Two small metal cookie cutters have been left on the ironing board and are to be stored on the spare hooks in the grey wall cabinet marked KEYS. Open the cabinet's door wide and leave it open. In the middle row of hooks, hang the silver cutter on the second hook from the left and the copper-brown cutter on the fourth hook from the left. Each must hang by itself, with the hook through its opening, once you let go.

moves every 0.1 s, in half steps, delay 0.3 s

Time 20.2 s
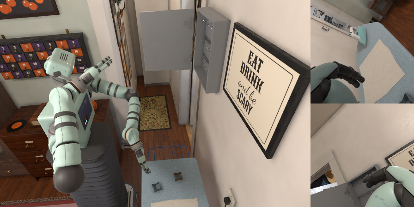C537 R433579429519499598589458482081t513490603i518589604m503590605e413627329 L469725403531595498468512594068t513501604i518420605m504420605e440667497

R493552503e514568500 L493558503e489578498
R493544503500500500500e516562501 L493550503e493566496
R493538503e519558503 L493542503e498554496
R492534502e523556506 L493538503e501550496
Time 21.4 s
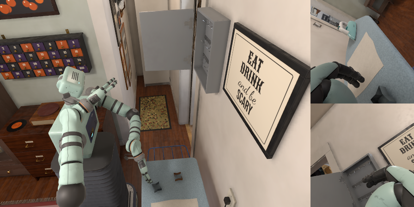C537 R433604429519499598589458482081t513490603i518589604m503590605e409649327 L469750403531595499468512594068t513501604i518420605m504420605e436709499

R493500503
L498508499t500498500
L509522489500502500500t500493501i499504501m500502500
L522536481t500495500i500504500m500504500
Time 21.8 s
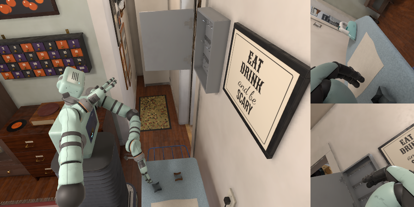C537 R433604429519499598589458482081t513490603i518589604m503590605e408649327 L469749403531595499468512594068t513501604i518420605m504420605e436710499

L530552477499502497500t500496500i500504500m500505500
L527558477m500505500e494482451
L518552488i500499500m500501500e500474457
L510544499500502500500t500494500i500503500m500501500e502474465
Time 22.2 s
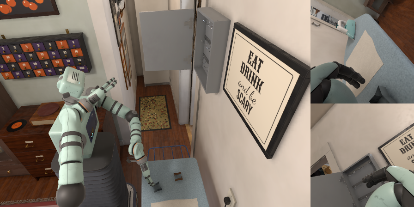C537 R433604429519499598589458482081t513490603i518589604m503590605e408649327 L473755400531595498469512594060t513496605i518424606m504423605e435710496

L503538507t500499500m500502500e504478469
L500528507t500496500i500502500e502482472
L493516507t500501500i500501500e498488477
hold
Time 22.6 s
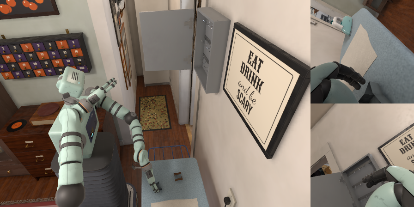C537 R433604429519499598589458482081t513490603i518589604m503590605e408648327 L479766397532595498470513594054t513492605i518426606m504426605e434708489

Lt500502500
Lt500496500i500503500m500504500
Lt500490500i500509500m500510500
Lt501488500i500511500m500512500
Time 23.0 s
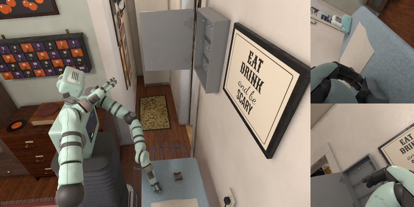C537 R433604429519499598589458482081t513490603i518589604m503590605e408648327 L480768397532595497470513594052t512492605i518428606m504428605e434707487

Lt501490500i500511500m500510500
Lt501498499i500502499m500501499
Lt501491498i500503499m500501499
Lt501484496i500507498m500503498
Lm500505499
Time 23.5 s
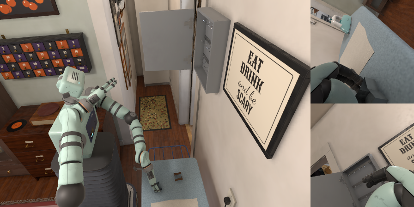C537 R433604429519499598589458482081t513490603i518589604m503590605e408648327 L480768397532595497470513594035t512485605i518437606m504437606e434707487

Lt501484497i499510498m500507499
Lt501485497
hold
Li500510498m500507498
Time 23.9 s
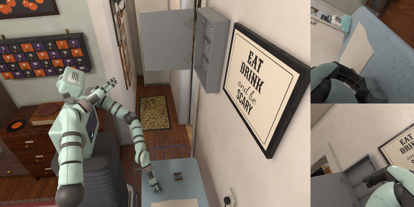C537 R433604429519499598589458482081t513490603i518589604m503590605e408648327 L480768397532595497470513594034t513483604i518437605m504436605e434707487

hold
hold
hold
hold
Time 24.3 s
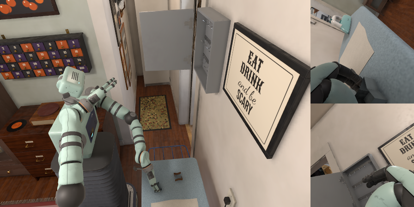C537 R433604429519499598589458482081t513490603i518589604m503590605e408648327 L480768397532595497470513594033t512483604i517438605m504437605e434707487

L487504508
hold
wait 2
R493490503 L487496506e494494484
R491476503e518500505 L487480506e485490483
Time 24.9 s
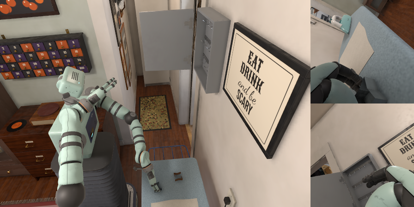C537 R433604429519499598589458482081t513490603i518589604m503590605e408648327 L480768397532595497470513594033t512483604i517438605m504437605e434707488

R489462502e515484503 L487464506e478478483
R489450502e517474504 L484454506e478466483
R491444503e522470507 L484448506e482462483
R494452506e523476508 L484456506e484460480
R498458503e523480506 L487462506e486458478
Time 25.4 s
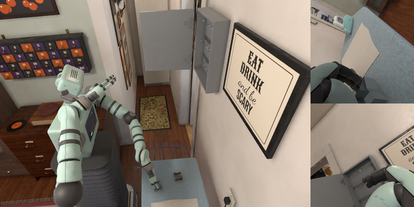C537 R433599429519499598589458482081t513490603i518589604m503590605e407644327 L481763397532595497470513594033t512483604i517438605m504437605e432706488

R498460503e523482506 L489464505e487456477
R496460502e524482507 L489464505e488456478
R493460503e524482507 L487464506e488458478
R493464503e524486504 L487468506e486460474
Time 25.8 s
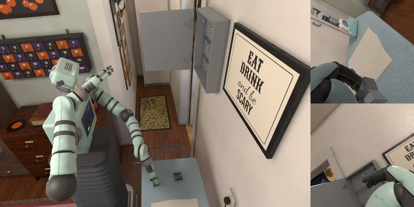C537 R432588429519499598589458482081t513490603i518589604m503590605e406634327 L480752397532595497470513594033t512483604i517438605m504437605e428700487

R493476503e525494502 L487480506e486464471
Re525510502 Le492474473
hold
hold
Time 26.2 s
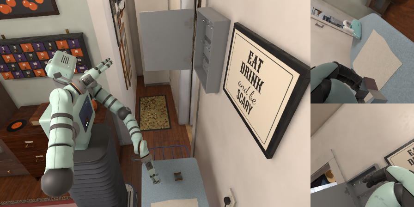C537 R433580429519499598589458482081t513490603i518589604m503590605e406625327 L480744397532595497470513594033t512483604i517438605m504437605e425694486

hold
hold
L498482518498508499500e525470502
L509464533496514499500e545454523
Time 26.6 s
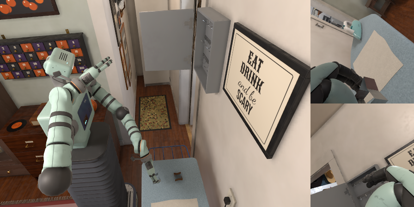C537 R433579429519499598589458482081t513490603i518589604m503590605e405624326 L480744397532595498470513594033t512483604i517438605m504437605e422694485

L524444547493520500500t500484497i500509499e557436540
L535430559489524498500e554436548
L541424565487522494500
L539420567485520490500
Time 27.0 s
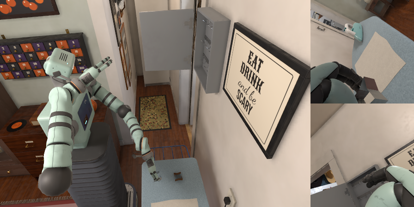C537 R433579429519499598589458482081t513490603i518589604m503590605e405624326 L482740399532594494474515596033t512483604i517438605m504437605e426691490

L537418568484516484500
L535420567483512479500
L532422567483510475500e494508530
L532422567483506472500
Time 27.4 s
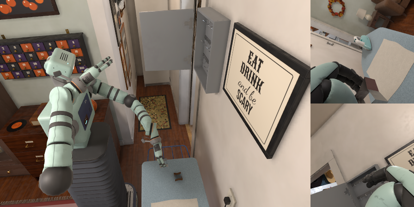C537 R433579429519499598589458482081t513490603i518589604m503590605e405624326 L493725412536591480493524597033t512483604i518438605m504437605e435681506

L531422569484502470500
L531424569483498467500
L531424566483494467500
L527424564484492466500
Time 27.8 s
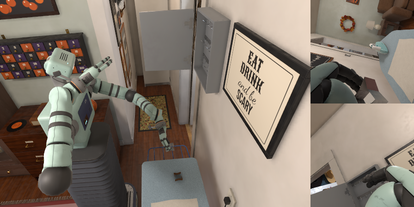C537 R433579429519499598589458482081t513490603i518589604m503590605e405624326 L503707425550579465507537593033t511483604i518438605m504437605e434681520

L524424562484490466500
L522426560483486467500
L521426559486484467500
L519426558488482468500
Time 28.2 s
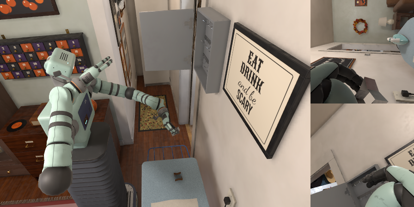C537 R433579429519499598589458482081t513490603i518589604m503590605e405624326 L512690439568560457515545588033t511483604i518438605m504437605e431683530

L517424557487480470500
L516424556487478470500
L514422555487476472500
L511420553486474474500e510508459
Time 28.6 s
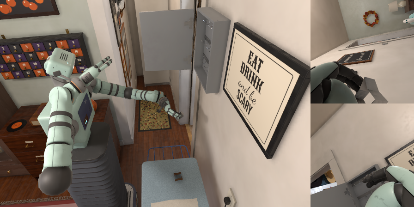C537 R433579429519499598589458482081t513490603i518589604m503590605e405624326 L519674452584536460518551584033t511483604i518438605m504437605e428687534

L504416551485474476500e513508456
R493498500 L498414547489472476500
L498410539489472481500e524482463
L501410542487470484500t502484496
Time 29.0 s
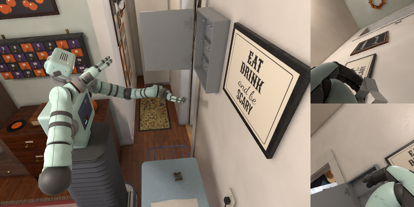C537 R433579429519499598589458482081t513490603i518589604m503590605e405624326 L525657465595513472517556581033t511483604i518438605m504437605e426689534

L501408542488468485500
L501408542489468488500
L502408544491468492500
L501406549492466497500
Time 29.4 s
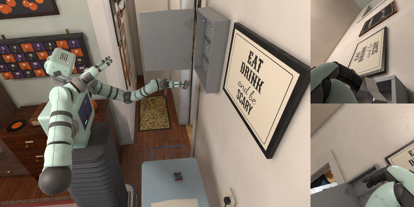C537 R433579429519499598589458482081t513490603i518589604m503590605e405624326 L530639478600496494507560579033t512483604i518438605m504437605e427692525

L500410550492466502500e541426453
L500418548494470506500e540422479
L498434539494476506500e535428494
L497454527495482504500e527442503
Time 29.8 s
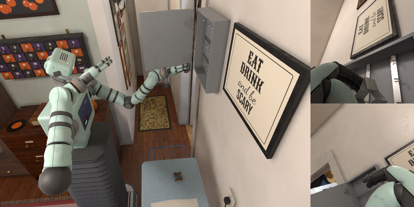C537 R433579429519499598589458482081t513490603i518589604m503590605e405624326 L533619492597492521490566575033t512483604i518438605m504437605e432688507

L494472513
hold
L493496500500500500500
hold
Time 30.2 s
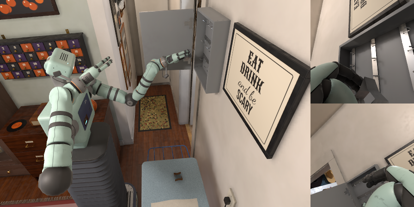C537 R433579429519499598589458482081t513490603i518589604m503590605e405624326 L534606502592497539473568568033t512483604i518438605m504437605e437678502

hold
hold
hold
L507490500501506498500e516464537
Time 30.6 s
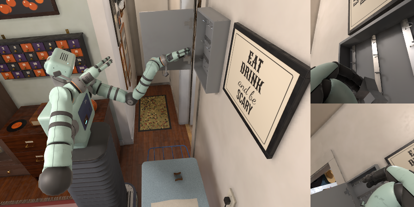C537 R433579429519499598589458482081t513490603i518589604m503590605e405624326 L534605502592497540472568568033t512483604i518438605m504437605e437677502

L523478498501514496500e523444566
L534464496501520491500e526420584
L539458492501526488500e525396586
L534468489501522491500e517392572
L522480486501514496500
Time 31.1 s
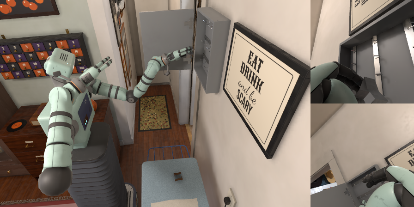C537 R433579429519499598589458482081t513490603i518589604m503590605e405624326 L537602502593496536476568569033t512483604i518438605m504437605e439674508

L508486484498510496500
L498482489496508495500
L489486488495506497500
L482486498
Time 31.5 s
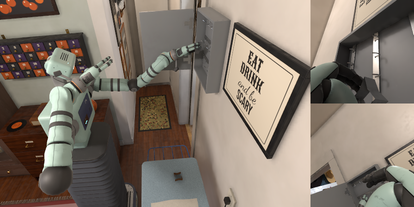C537 R433579429519499598589458482081t513490603i518589604m503590605e405624326 L550598502597493525487569571033t512483604i518438605m504437605e441660521

L473490497
L468494498489504498500
hold
hold
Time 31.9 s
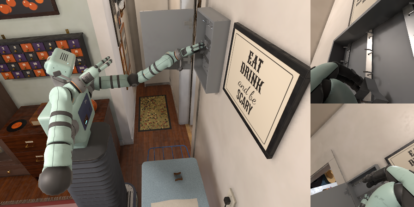C537 R433579429519499598589458482081t513490603i518589604m503590605e405624326 L555598502597492523488568572033t512483604i517438605m504437605e442652524

L465484491
hold
Lt502488498i500507499m499505499
Lt501496500i500502500m500502500
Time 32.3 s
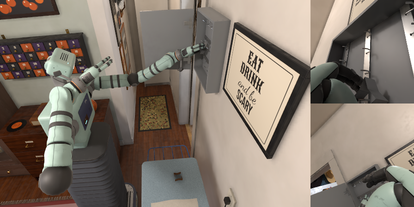C537 R433579429519499598589458482081t513490603i518589604m503590605e405624326 L555600503597492523488568572033t512483604i518438605m504437605e442653525

Lt500501500i500499500m500499500
Li500499500
Lt500501500i500498500m500498500
Lt500502500i500498500m500497500
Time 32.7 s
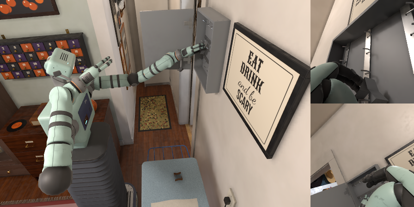C537 R433579429519499598589458482081t513490603i518589604m503590605e405624326 L555599503597492523488568572034t512484604i517438606m503437605e442653525

Lt500506500i500494500m500494500
Lt500506500i500494500
hold
hold
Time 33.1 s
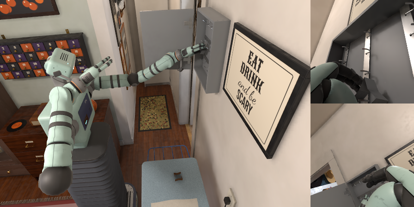C537 R433579429519499598589458482081t513490603i518589604m503590605e405624326 L555600503597492523488568572038t512486605i517435606m504435605e442653525

L462484489t500502500i500498500m500498500
L447484479492504497500t501503500i500497500m500497500
L428486464499506497500
L416488456502508501500t500504500i500496500m500496500e502528465
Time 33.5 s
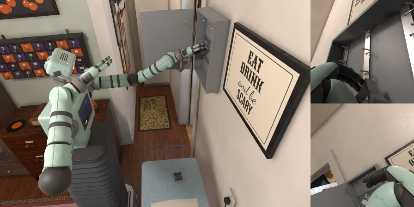C537 R433579429519499598589458482081t513490603i518589604m503590605e405624326 L555600503597492523488568572049t512492605i517430606m504430605e442653525

L414500445502508508500t500503500e500532450
L423518425501510517500e498524453
L435534414502514526500e499510476
L443546412504516529500e501498506
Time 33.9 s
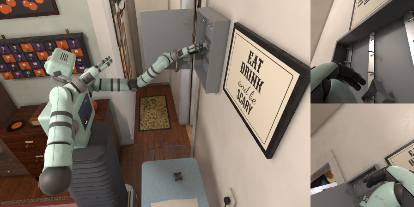C537 R433579429519499598589458482081t513490603i518589604m503590605e405624326 L548601503597496524486569571055t513495605i518426606m504427605e441664519

L449554418504518529500t500503500i500498500m500497500e502492523
L455562427506522528500e501494517
L459570432507526529500t500503500i500497500m500497500
L464574435510528528500t500503500m500498500
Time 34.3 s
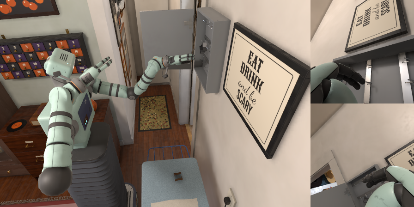C537 R433579429519499598589458482081t513490603i518589604m503590605e405624326 L536610486598514517478565573059t513496605i518424606m504425605e439673512

L468578436512528529500t500502500m500498500
L472580441513528528500
L473580446513528528500
L472582448513526528500
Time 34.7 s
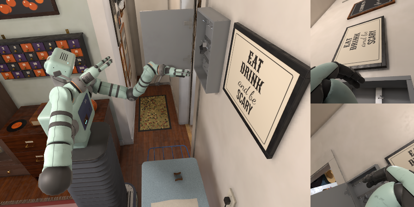C537 R433579429519499598589458482081t513490603i518589604m503590605e405624326 L528625471594533502479556580066t513500605i518421606m504421605e437677514

L473584446513524528500
L473584443513520530500e512476489
L468580440514518533500e514470483
L466578439516514534500e517462478
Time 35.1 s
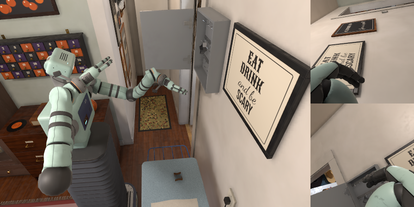C537 R433579429519499598589458482081t513490603i518589604m503590605e405624326 L523643458585552489484545588068t513501605i518421606m503420605e436679515

L464574435516512534500e518458466
L461572433516510534500e518452462
L458568429514510533500e520442456
L459562432513510530500e514452440
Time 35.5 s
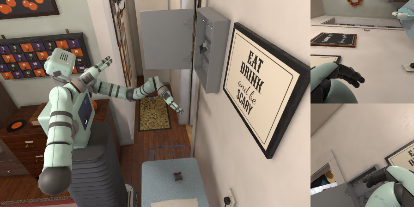C537 R433579429519499598589458482081t513490603i518589604m503590605e405624326 L517662444568572485487532594068t513501605i518421606m503420605e437677514

L458554436513512528500
L461540447509512523500
L467520463506510513500
L474504481
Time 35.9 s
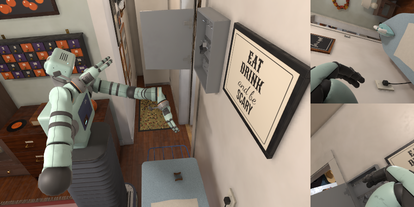C537 R433579429519499598589458482081t513490603i518589604m503590605e405624326 L510679429546588490486518597068t513501605i518421606m503420605e440669509

L479492491498506499500
hold
hold
hold
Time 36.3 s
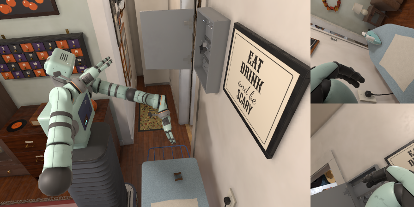C537 R433579429519499598589458482081t513490603i518589604m503590605e405624326 L506687421534594494489510599068t513501605i518421606m503420605e440668501

hold
L483486493
L483484493
hold
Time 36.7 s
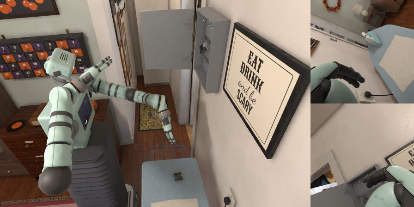C537 R433579429519499598589458482081t513490603i518589604m503590605e405624326 L506687421534594493490511599068t513501605i518421606m503420605e440668500

hold
hold
R492498502 L482490498
R492506502e529530507 L483496496e500492471
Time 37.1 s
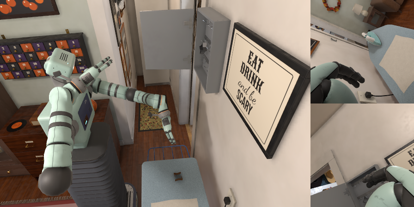C537 R433579429519499598589458482081t513490603i518589604m503590605e405624326 L506687421534594493490511599068t513501605i518421606m503420605e440667500

R493516503e531540508 L482506495e501502469
R494526501e531550508 L483516496499502497500e502514472
R494532501e531558508 L485524497e502522472
R493540503e532564507 L487534498e502530472
R492546502e530566506 L488542499e503534473
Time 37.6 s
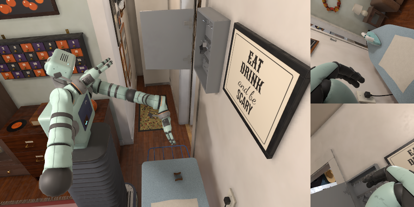C537 R433582429519499598589458482081t513490603i518589604m503590605e405626326 L506689421534594493490511599068t513501605i518421606m503420605e440670500

R493548503e528568504 L487544501498502499500e504534476
R493540503e532564507 L487538501e504530476
R492536502e532560507 L489534502e507526476
R492534502e530558506 L490530501e507524476
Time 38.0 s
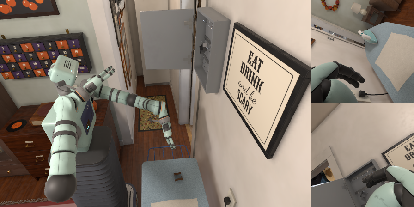C537 R433591429519499598589458482081t513490603i518589604m503590605e406635326 L506699420534594493490511599068t513501605i518421606m503420605e440680500

R493538503e530558506 L490534501500500500500e508526477
R493540503e532560507 L489538502e508530477
R493538503e533560508 L491536503e509530479
R493536503e533558508 L493534503e511528481
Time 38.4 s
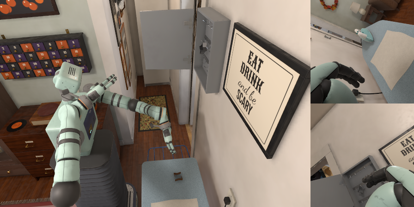C537 R434601429519499598589458482081t513490603i518589604m503590605e406644326 L506709421533594493490511599068t513501605i518421606m503420605e441690500

R493540503e532560507 L493536503e511530481
R493540503e531560504 L493540503e511534481
R492538502e533558505 L493540503e511534483
R492540502e534558506 L493540503e511534483
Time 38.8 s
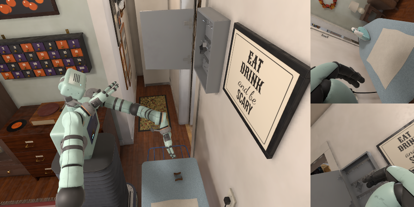C537 R434610429519499598589458482081t513490603i518589604m503590605e408653326 L506718421533594493489511599068t513501605i518421606m503420605e443700501

R493538503e534556506 L493538503e511532483
R492538504e533554505 L492538504e512532486
R492538504e533554505 L492536504e513532487
R491542506e533556505 L495538504e514534486
